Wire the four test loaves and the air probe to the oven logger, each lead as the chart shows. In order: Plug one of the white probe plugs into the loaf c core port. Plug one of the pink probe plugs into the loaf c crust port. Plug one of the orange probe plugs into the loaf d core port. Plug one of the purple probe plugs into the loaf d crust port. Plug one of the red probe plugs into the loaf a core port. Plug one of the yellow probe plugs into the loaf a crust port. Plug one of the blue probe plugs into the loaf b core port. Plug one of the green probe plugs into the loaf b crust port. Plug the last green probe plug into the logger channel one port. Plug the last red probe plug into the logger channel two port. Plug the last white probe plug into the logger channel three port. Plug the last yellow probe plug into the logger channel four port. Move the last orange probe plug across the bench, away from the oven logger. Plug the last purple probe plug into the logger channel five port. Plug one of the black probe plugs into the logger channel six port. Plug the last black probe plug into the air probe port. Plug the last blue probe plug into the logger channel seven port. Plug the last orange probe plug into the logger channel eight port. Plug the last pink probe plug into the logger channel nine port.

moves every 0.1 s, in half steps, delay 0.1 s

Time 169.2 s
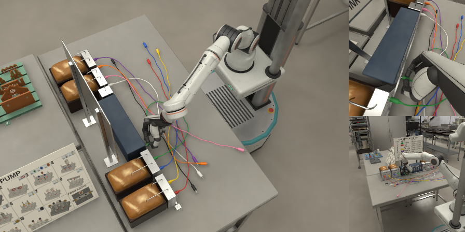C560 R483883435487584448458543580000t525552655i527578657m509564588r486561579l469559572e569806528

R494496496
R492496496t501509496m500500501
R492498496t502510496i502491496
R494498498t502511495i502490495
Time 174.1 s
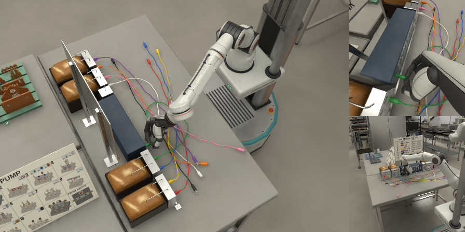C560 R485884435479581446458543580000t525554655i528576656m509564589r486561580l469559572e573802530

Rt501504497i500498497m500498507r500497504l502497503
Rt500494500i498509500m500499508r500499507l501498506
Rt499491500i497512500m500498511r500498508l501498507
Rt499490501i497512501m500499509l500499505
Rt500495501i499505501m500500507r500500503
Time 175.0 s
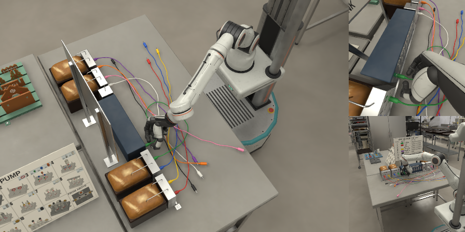C560 R485884435479581446458543580010t524544655i525589657m509562605r486558592l470556582e573802530

Rr500499502l500500502
hold
hold
R502482514
R505466528
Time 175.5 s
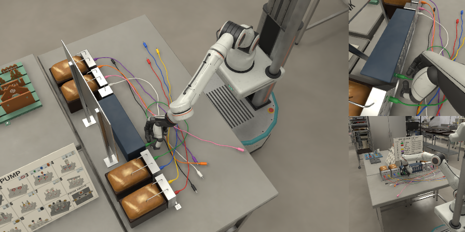C560 R485883436479581446458543580009t524545655i525589657m509562605r486557594l470556585e573801531

R505460550500502500500
R503468568502508498500
R500478586506518498500
R498490592508526496500
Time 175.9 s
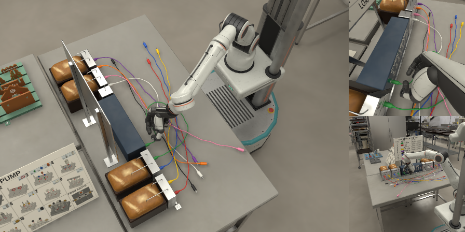C560 R485876450476582448464542583009t524545655i525589657m509562605r486557594l470556585e577794540

R496498592510532496500
R496502586512534496500
R498504580512534496500
R496504576512536496500
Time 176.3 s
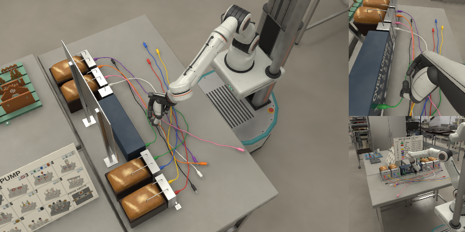C560 R484876467468585459483538591009t524545655i525589657m509562605r486557594l470556585e577791544

R495504572512536496500
R497506568512534496500
R495504566512536496500
R495504566512536496500
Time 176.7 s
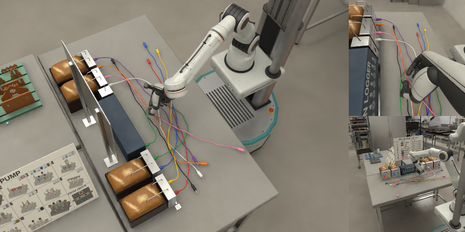C560 R483878485461589476512530595009t524545655i525589657m509562605r486557594l470556585e575792545

R495504562512536496500
R495504562512534496500
R495504562512534496500
R495504562512536496500
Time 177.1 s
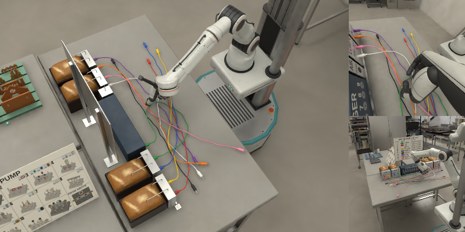C560 R482879500460591494536522590009t524545655i525589657m509562605r486557594l470556585e570794544

R493504562512536496500
R493506562510534496500
R493506564510534496500
R493504566512534496500
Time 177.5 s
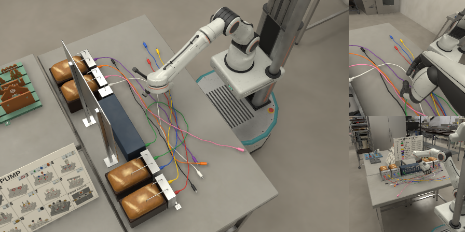C560 R481880514463592510559515579009t524545655i525589657m509562605r486557594l470556585e564797545

R491504570512536496500
R491506572512536496500
R492506576512534496500
R492506580510534496500
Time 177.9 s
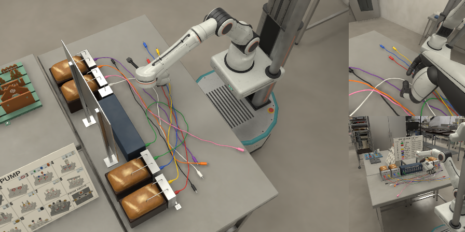C560 R479881531471592527578507562009t524545655i525589657m509562605r486557594l470556585e557800547

R492506584510532498500
R490508588510530498500
R492512584508526498500
R493516572506520498500
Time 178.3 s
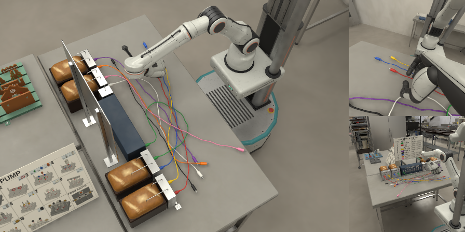C560 R478883550480590538590502543009t524545655i525589657m509562605r486557594l470556585e551802553

R497524546504510498500
R500526524
R502518512
hold
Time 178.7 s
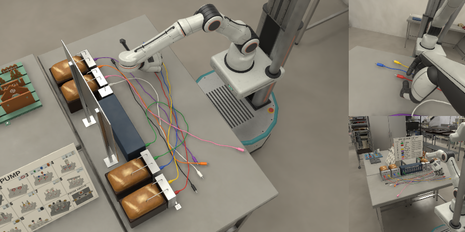C560 R477888557483590540592500539009t524545655i525589657m509562605r486557594l470556585e549803555

hold
hold
R504504516500498500500
R507512532500496500500
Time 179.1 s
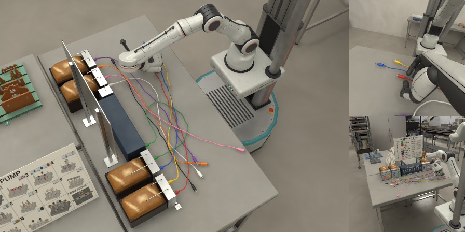C560 R477888558483590540592500539009t524545655i525589657m509562605r486557594l470556585e550803556

R507522536500496502500
R505526528500496502500
R504530518
R502526508
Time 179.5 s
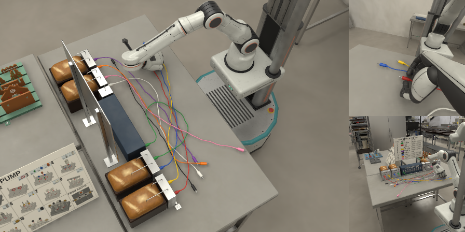C560 R478895564481590540591501542009t524545655i525589657m509562605r486557594l470556585e551801558

R502516502
hold
hold
Rt499504500i500496500
hold
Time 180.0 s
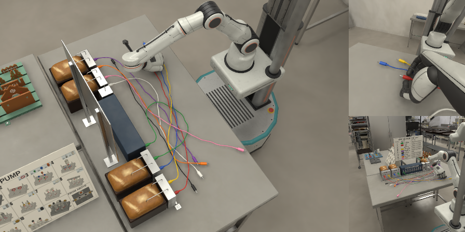C560 R478896564480590540591501542008t525546654i525587656m509562605r486557594l470556585e550801558

Ri500496501
Rt499502501i500496501
Rt499502501i500496501
Rt499503500i500496500
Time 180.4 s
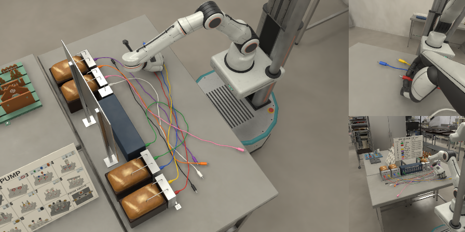C560 R478896564480590540591501542001t525549654i526582656m509562605r486557594l470556585e550801558

Rt499503500i500495500
Rt500501499i501498499r500500499l500500499
Rt500507497i501493496m500500496r500500496l501500497
Rt501513494i502488493l501501496
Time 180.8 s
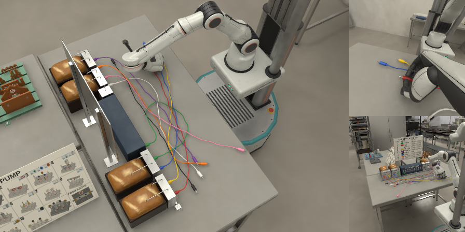C560 R478896564481590540591501542000t525551653i526580655m509562603r486557591l470556583e550801558

R502498502t501515494i502486493m500500495r500500496l501501496
R502486502m500500495r500500496l501501496
R502468500r500500496
R502450496500498500500t501510496i502491496m500500496r500501496l500501497
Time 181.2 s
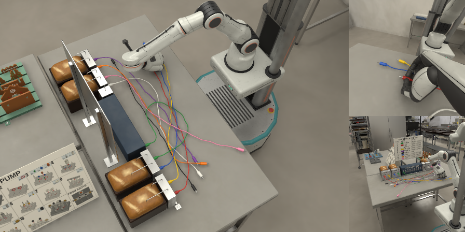C560 R478891564481590540591501542000t525552654i526579656m509562597r486557586l470557578e551801558

R506442480498492500500t501507497i502493497m500500496r500501496l500501497
R511440456496484502500t501509496i502491496m500500496r499501496l500501497
R517454434494478504500t501511495i501490495m500500496r499501496l500501497
R522476418494472504500t501513494i501488494m500501496l500501497
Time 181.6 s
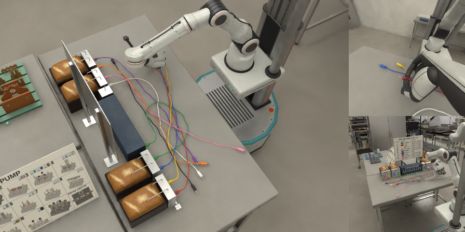C560 R480881555475591534585504552000t525552654i526579656m509562592r486558582l469559574e558796557

R524490409492466504500t502511494i502489494r500502498
R522496416490466506500t501509495i502491495m500502498r500502498
R520498422490466506500t501511494i502490494
R518496426490466506500t501512494i502488494r499502499
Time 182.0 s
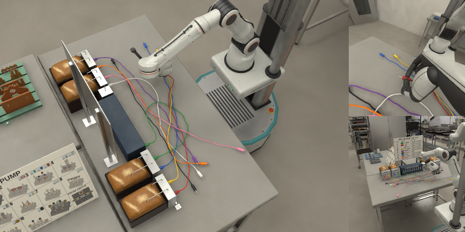C560 R484880533463591519567511574000t525552654i526579656m509564589r486560580l469559572e567792553

R519496430488466504500t502514493i503487493
R519498434488466504500
R517498434488466504500t502515493i502486493
R515498436488466504500i501486492
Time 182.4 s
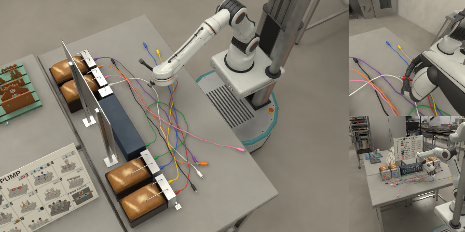C560 R487880518458590504548518586000t525552654i528578656m509565589r485561579l469559572e574789552

R515498440488466506500
R515496440488466506500
R515496438490466504500
R515498438490464504500
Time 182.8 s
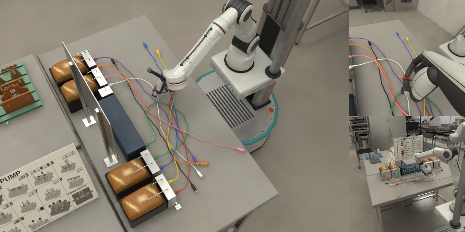C560 R490880503455588487524526594000t525552654i528578656m509565589r485561579l469559572e580786552

R515498436488464506500
R513498438488466506500
R513498434488466504500
R515498432488466504500
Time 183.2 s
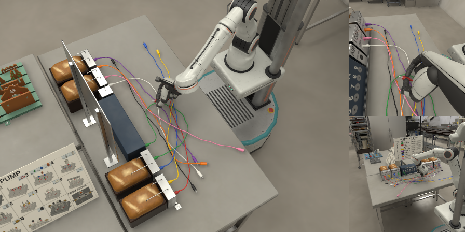C560 R493880485458585467494534594000t525552654i528578656m509565589r485561579l469559572e585785553

R515498430490466506500
R514498424488464506500
R512498420488466504500
R510500416490468504500
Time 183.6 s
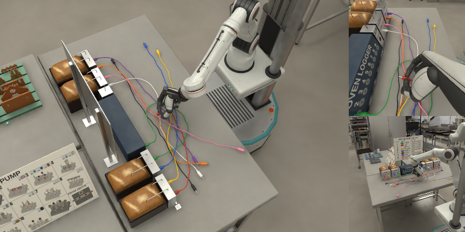C560 R496880468465581453472539588000t525552654i528578656m509565589r485561579l469559572e587785552

R504502416490470504500
R494506424492476504500
R483508442494482502500
R473510465494490502500
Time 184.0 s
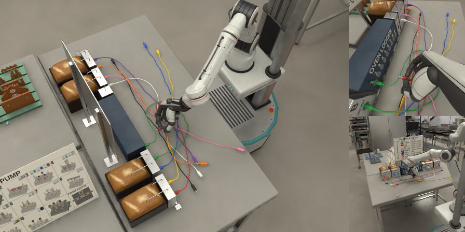C560 R496881451472578444456542579000t525552654i528578656m509565589r485561579l469559572e584788545

R476508484
R486504496498498500500
Rt502514493i501487493
Rt501510496i500491496m500500499l500500499
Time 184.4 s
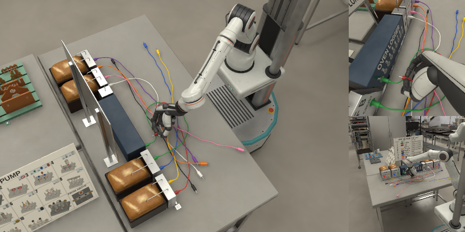C560 R493883448473577442454543578000t525552654i527578656m509565589r485561579l469559572e582790544

Rt500507497i499493497
Ri500493497
Rl501500500
Rm500500501
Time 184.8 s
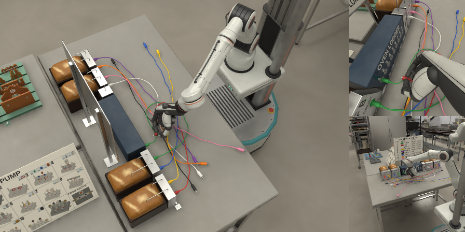C560 R493883448473577442454543578000t524552655i526579657m509565588r485561579l469559572e582790544

R498498502
R480496494504498492500
R462496485510496482500
R456498481510494480500t501509496i502491496
R458498483508496484500t501511495i502490495
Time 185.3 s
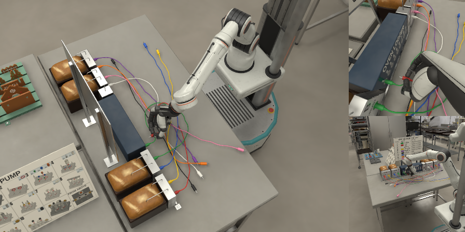C560 R486883445483582446457543579000t524552655i526578657m509564589r485561579l469559572e575796538

R468498487t501513494i502488494
R476498490t502514493i502487493
R484498492t502516493i503485492
R488496494t501511494i502489494
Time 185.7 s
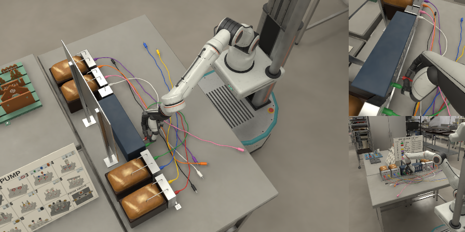C560 R481883443486584448458543580000t524552655i526578657m509565589r485561579l469559572e570801533

R492496496t501507496i502493496m500500499r500500499
R494498498
R492496498i501493496
R492496498
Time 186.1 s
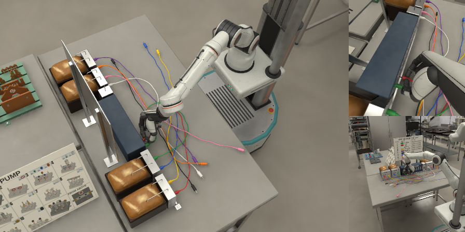C560 R478883441486584447458543580000t524552655i526578657m509564588r485561579l469559571e569803532

R492498496t501509496i501492496m500500501
R492498496t501510496i502490496
R492498498t502512495i502489494
Rt502513494i502487493
